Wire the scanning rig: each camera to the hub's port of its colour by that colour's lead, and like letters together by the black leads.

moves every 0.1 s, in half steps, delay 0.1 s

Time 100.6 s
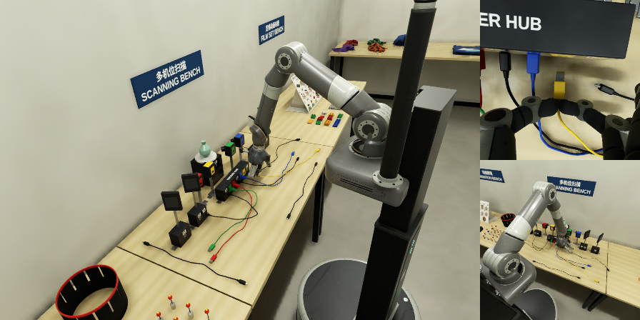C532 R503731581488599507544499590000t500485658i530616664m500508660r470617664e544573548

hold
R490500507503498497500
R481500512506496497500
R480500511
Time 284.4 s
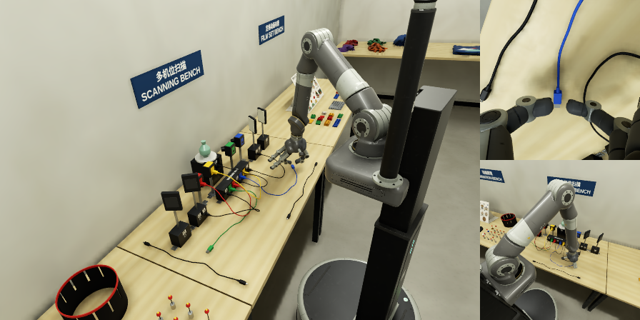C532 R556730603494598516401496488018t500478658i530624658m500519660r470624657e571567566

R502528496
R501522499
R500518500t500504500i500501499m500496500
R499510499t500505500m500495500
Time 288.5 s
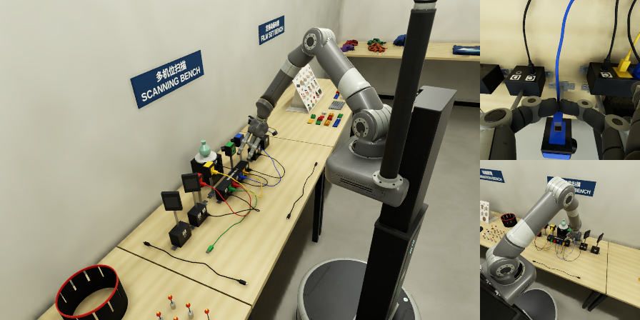C532 R503705618472594521451505413000t500486658i530612667m500508660r470613666e573565565

hold
hold
R488500505497500503500
R477500511493502507500
R481502512
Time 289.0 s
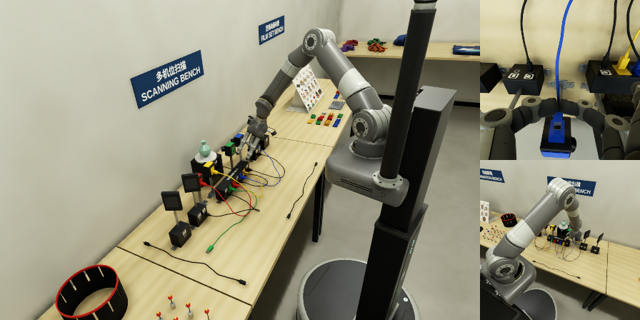C532 R501705618471594520451503413000t500486658i530612667m500508660r470613666e574566566

R484504509497500503500
R486504505
R488504505
R493500507
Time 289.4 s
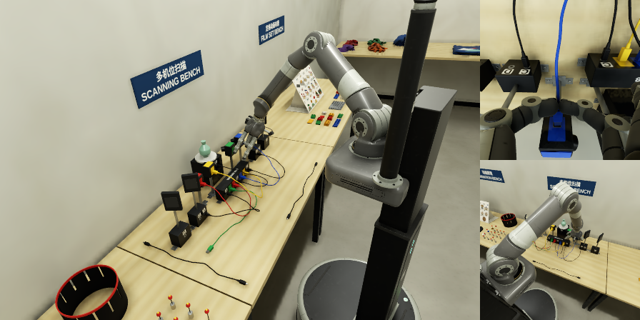C532 R497706620469594518450500413000t500486658i530612667m500508660r470613666e575569569

R494498503501500499500
R493498501512500495500t500504498m500494497
R492498500520498489500i500499501m500493496r500499501
R492494497525496482500t500505498
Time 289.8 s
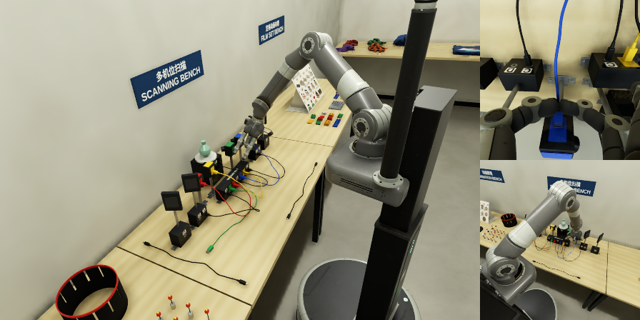C532 R497706621472593522450506414000t500486658i530612667m500508660r470612666e571569567

R492492497526496478500t500505497m500492495
R490490498522494477500t500506497m500491495r500499501
R489490497514490476500i500499500
R487490498502490482500t500507496m500490494
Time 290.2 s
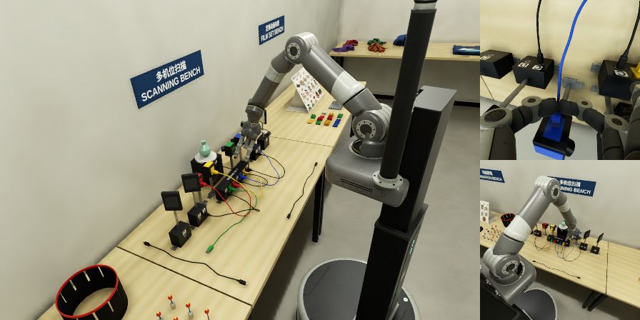C532 R497705620486592536456527414000t500485658i530611668m500507660r470612667e554566552

R486492500492492488500t500508495i500499501m500490494r500500499
R489496500492494494500t500509495i500499501m500489494
R492498500496496498500i500498501m500488493r500499500
R492498497t500510495i500498501r500497502
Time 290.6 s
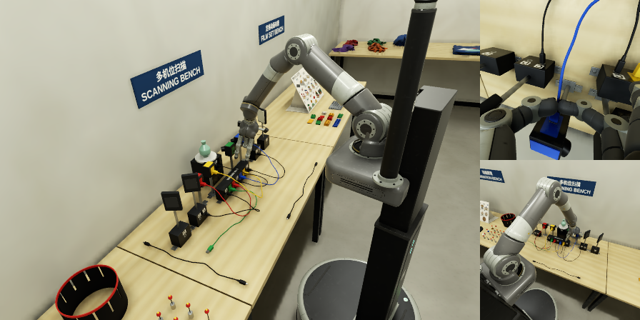C532 R496704621491594532462527411000t500485659i530610668m500506660r470611667e554568553

Rt500510494i500498501m500487492r500496503
hold
R490500498
R484500504t500511494i500498501m500486492r500498501
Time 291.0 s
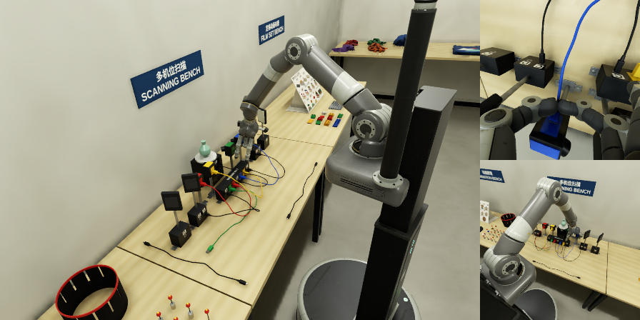C532 R496704620491594532462526411000t500485659i530608669m500506660r470607670e554568554

R474498510
R466498513t500512493i500497502m500485490r500498501
R464498511
R464498512t500513493i500497502m500483489r500498501
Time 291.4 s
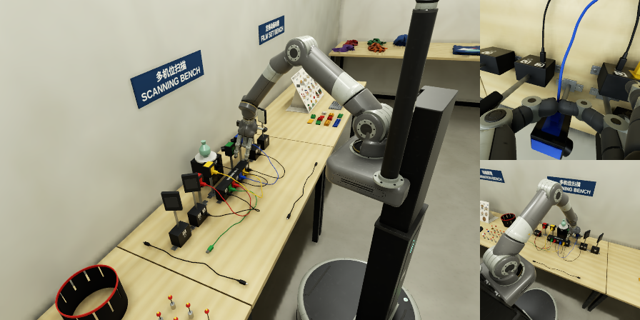C532 R495704622492595531461526411000t500485658i530605671m500506660r470605671e554570555

Rm500482489r500497502
Rt500513492i500497501m500481488r500497502
hold
R466496510t500514492i500498501r500498501
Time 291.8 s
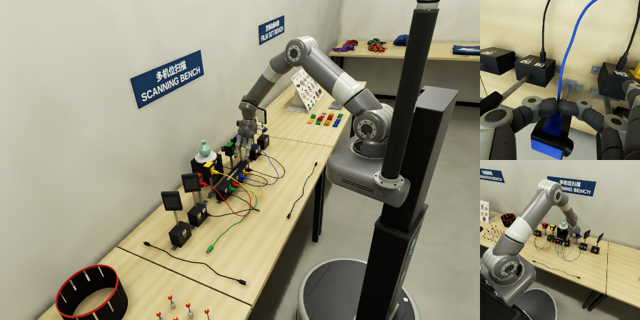C532 R495704622492595531461526412000t500486658i530602673m500507660r470603673e554570555

R479496504t500510494i500505497m500487491r500504497
R492496497t500504497i500514492m500497497r500515490
R493498496t500494500i500516490m500511500r500519487
R493498496t500493500i500515489m500513500r500518487
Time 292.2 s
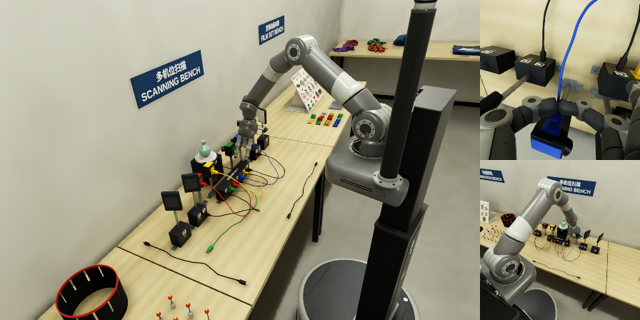C532 R495704622491594532462526411000t500485658i530610668m500507659r470611667e554569554

R493496498t500492500i500512491m500513501r500510492
Rm500506501r500505496
Rt500496500m500501501
R500496500500500500500
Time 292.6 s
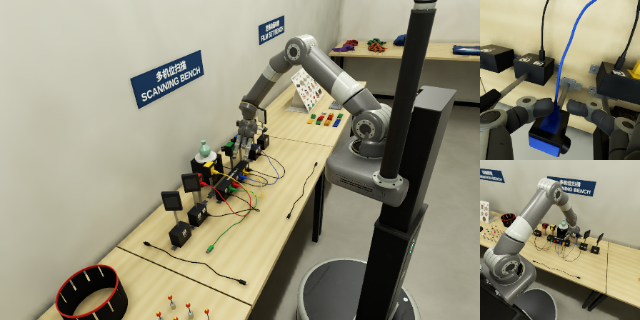C532 R494704621491594532463526411018t500479657i530624657m500520660r470625657e554568554

R510476490499506499500
R530458480497514500500
R562458472494526500500t500501500
R589470472493538498500t500502500
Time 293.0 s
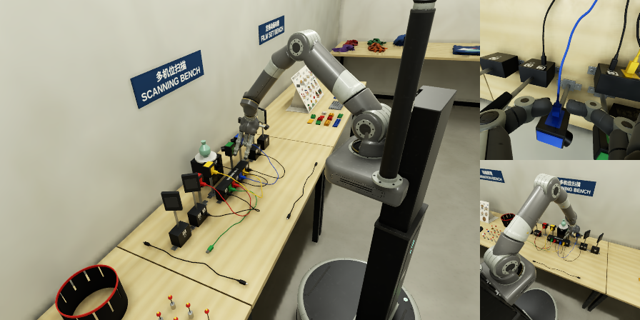C532 R499697618493595531456525414019t500476658i530625657m500519660r470625657e557564552

R601484474490546498500
R604494477487552501500
R608502481487556501500
R608510484487558501500
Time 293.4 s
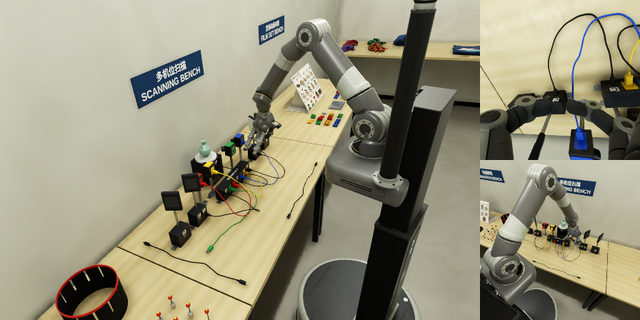C532 R522694612503597524427519434018t500478658i530625657m500519660r470625657e564554547

R604516485487558504500
R602520487487558504500
R602526489488558505500
R602530492490558507500
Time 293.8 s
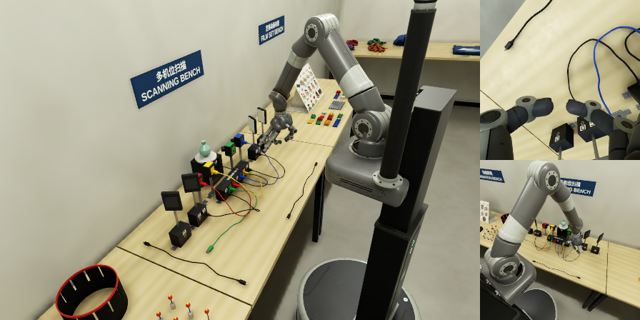C532 R545698609508599513405511471018t500478658i530625657m500519660r470625657e572551549

R601536494491558508500
R601540494493556510500
R601548496494552511500
R595554499495546510500
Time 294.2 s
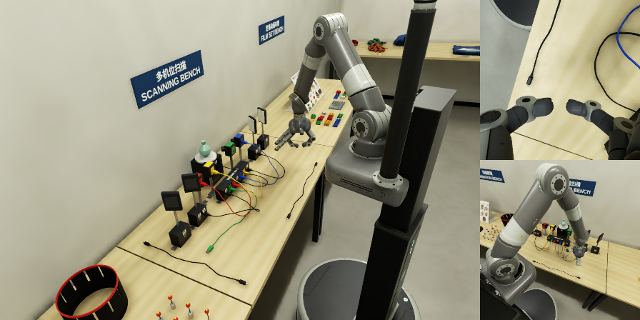C532 R568707607504600504401503515018t500478658i530625657m500519660r470625657e581552556

R581558501497538508500
R564558501497530506500
R544548500498518504500
R525536501501508501500
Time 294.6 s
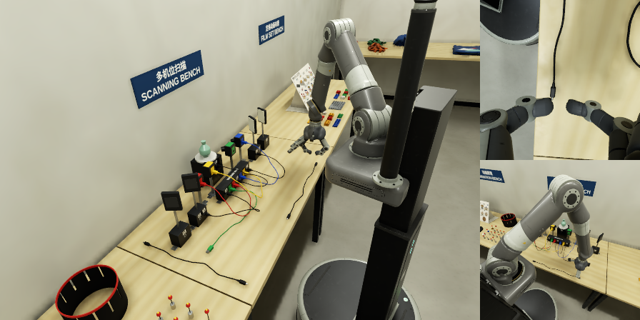C532 R585720607499600500409499542018t500478658i530625657m500519660r470625657e593559567

R511518500
hold
hold
hold
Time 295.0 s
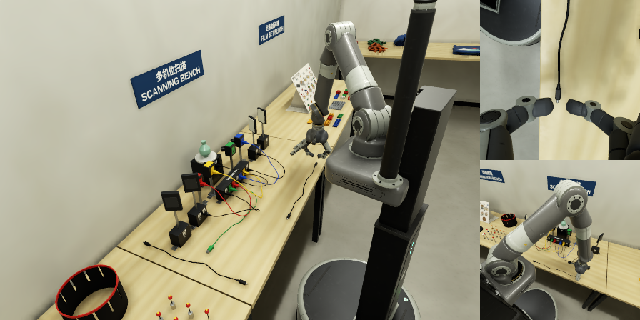C532 R587723607498600501410498543018t500478658i530625657m500519660r470625657e595562571

hold
hold
R497520497
R496538493
R495546491499502501500
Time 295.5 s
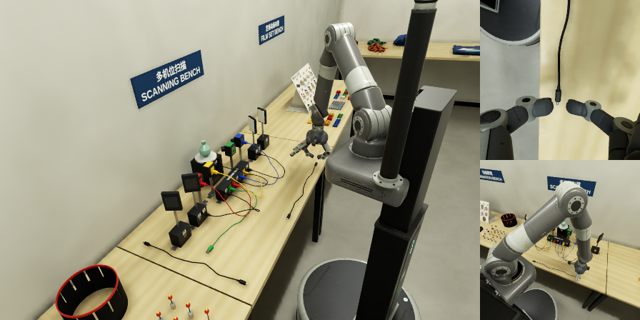C532 R586726607499600501410498543018t500478658i530625657m500519660r470625657e595563572

R495546491499504501500
R497538494
R497530497
R499522499
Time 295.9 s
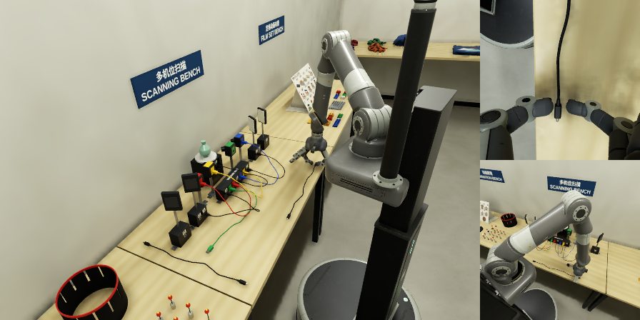C532 R586735605498600500411498545018t500478658i530625657m500519660r470625657e594571577

R500518497t500504500m500495500
Rt500505500
R500502500m500494500
Rt500504500m500495500
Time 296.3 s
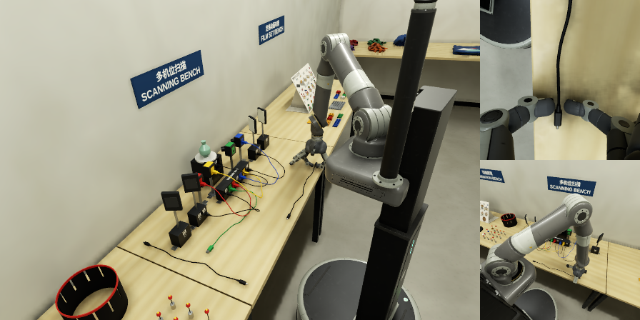C532 R586738605498600500411498545010t500482658i530625657m500515660r470625657e593574579

Rt500503500m500495500
Rt500503500m500495500
Rt500504500m500495500
Rt500501500m500499500
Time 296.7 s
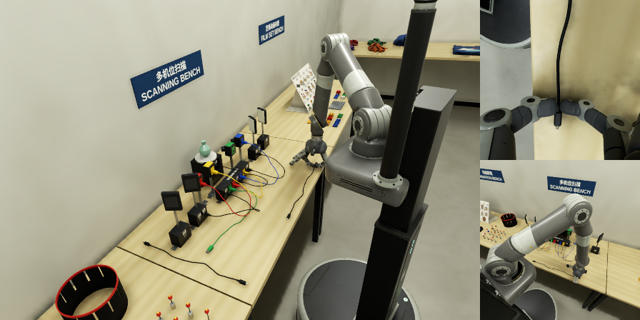C532 R585738605498600500411498545001t500485658i530625657m500509660r470625657e593574579

Rt500502499i500498502m500495497r500498501
Rt500503499i500496504m500494497r500497503
Rr500495504
R500494500r500494505
R503484500r500498502
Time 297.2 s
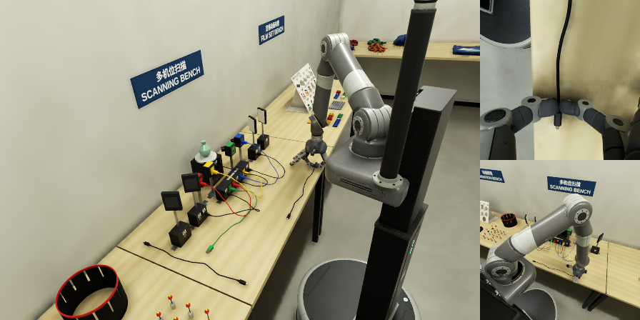C532 R586738605498600500411498545000t500486658i530622660m500509660r470623659e593574579

R513466493500494500500t500503498r500503498
R523448487500486500500i500499501
R524436488501472501500
R512438495503456503500
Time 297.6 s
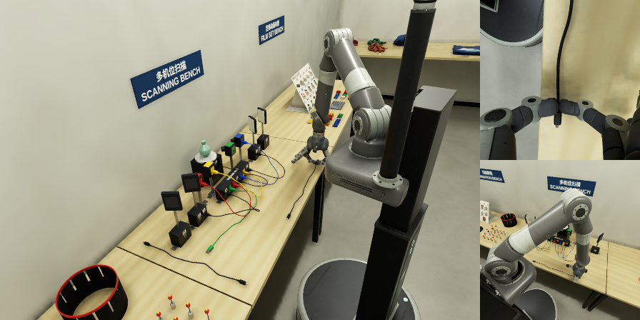C532 R588731604498600501408498540000t500486658i530621661m500508660r470619662e596567575

R471460516503448506500
R429486536503444506500
R414502545501442504500r500499500
R415504544500442506500
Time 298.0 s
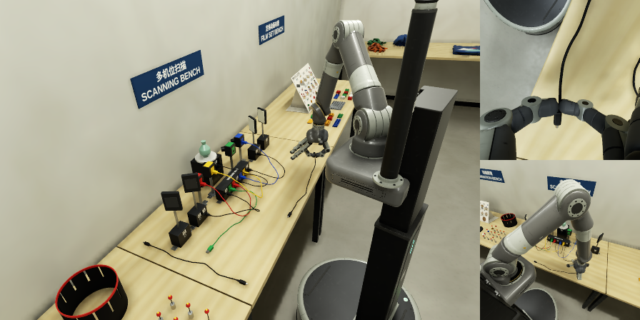C532 R582722607494600502400494502000t500486658i530620661m500508660r470620661e602562571

R419504542500444508500r500498501
R422508543500444508500r500498502
R419510542500442508500
R415512544500442508500e488554531
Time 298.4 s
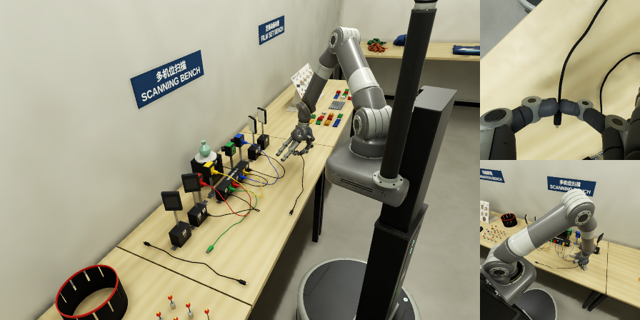C532 R564723616489599497410489459000t500486658i530620661m500508660r470618662e601570578

R415514547498444507500e478562532
R409516546498446507500e475570532
R415516544500456506500e469572529
R428518537500466503500
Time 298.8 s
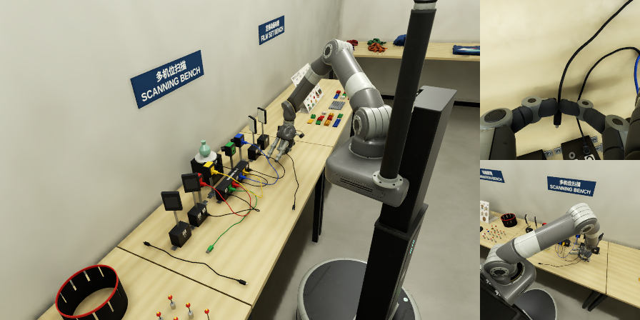C532 R544726627487599490437484424000t500486658i530620661m500508660r470617664e597584585

R445516529500478503500
R464514520
R481506509501498501500
R494500503501500501500r500499500
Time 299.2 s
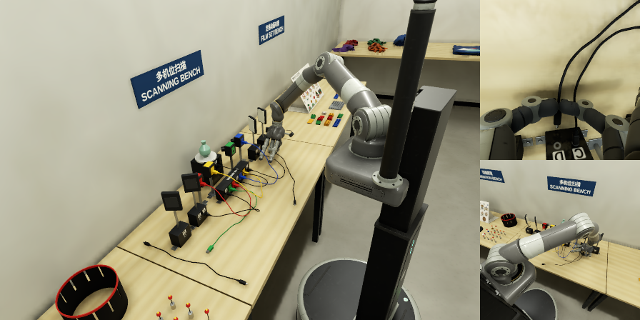C532 R531730633487598487452482414000t500486658i530620661m500508660r470617664e590596588

Ri500499501r500498501
Ri500498501r500497502
R499500499i500498502r500497502
hold
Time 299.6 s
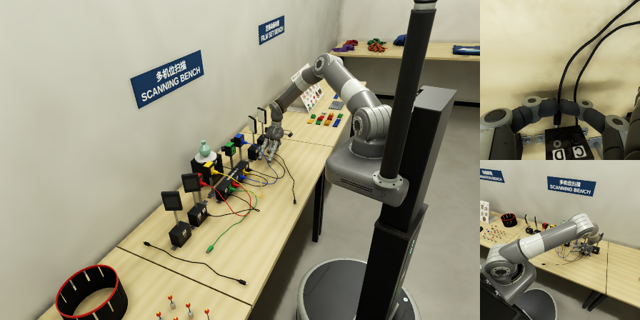C532 R531730634487598487452483414000t500486658i530619662m500508660r470615665e590597588

Ri500496503
R501500501i500498502r500499501
R488500508500496500500
R471498519500494500500
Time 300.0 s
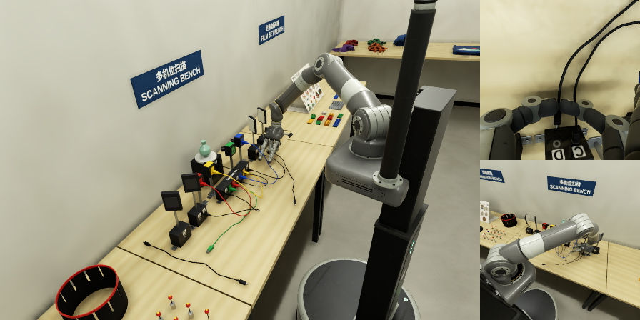C532 R531730634487598488452483414000t500486658i530616665m500508660r470612666e590596588

R464498520500494497500
R470500517500494497500i500501499
R478502512
R486504508
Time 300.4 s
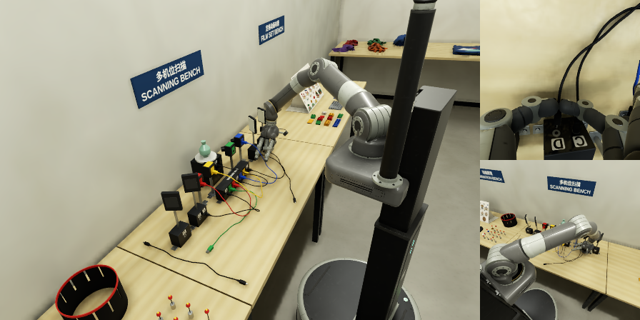C532 R524730637489598487456483412000t500486658i530616665m500508660r470612667e585602588

R486504508i500498501
R487504507
R488502505i500497502
R488496505501500501500i500497502
